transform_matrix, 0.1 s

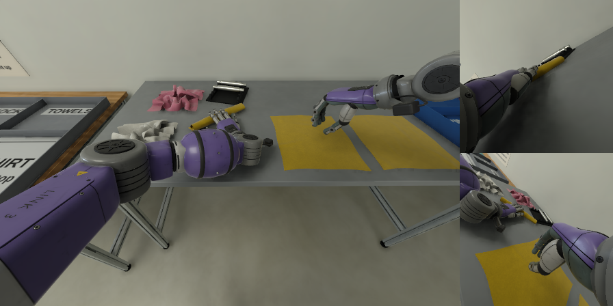R 559 -256 964, 14 10 -99, 81 57 17, 19, tips 15 30 124, 21 64 125, 4 63 125, -13 64 122. L 686 10 822, 52 17 -84, -75 -39 -54, 30, tips 55 -104 75, 27 -144 95, 4 -153 102, -18 -146 96. Base. Head 0 46. Camera 187 0 1238, 70 0 -72, 0 -100 0
right matrix: -0.575 0.806 0.142 0.559 0.818 0.567 0.097 -0.256 -0.002 0.171 -0.985 0.964; gripper: 0.019; thumb: 0.015 0.030 0.124; index: 0.021 0.064 0.125; middle: 0.004 0.063 0.125; ring: -0.013 0.064 0.122
left matrix: 0.420 -0.746 0.517 0.686 -0.904 -0.394 0.167 0.010 0.079 -0.537 -0.840 0.822; gripper: 0.030; thumb: 0.055 -0.104 0.075; index: 0.027 -0.144 0.095; middle: 0.004 -0.153 0.102; ring: -0.018 -0.146 0.096
base: 0.000 0.000 0.000
head: 0.000 0.800

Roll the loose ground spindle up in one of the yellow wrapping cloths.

right matrix: -0.575 0.806 0.141 0.559 0.818 0.567 0.097 -0.256 -0.002 0.171 -0.985 0.963; middle: 0.004 0.064 0.125
left matrix: 0.419 -0.751 0.511 0.698 -0.904 -0.396 0.161 0.020 0.082 -0.529 -0.845 0.820; index: 0.027 -0.144 0.096; ring: -0.018 -0.142 0.101
head: 0.000 0.798
